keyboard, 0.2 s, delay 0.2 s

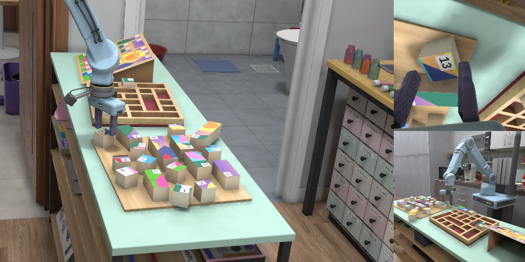R -198 703 1665, -1 100 0, -73 0 68, 49. Base. Camera 763, 4 39 92, 100 -10 0

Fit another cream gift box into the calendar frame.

> d1 f3 s2 x7
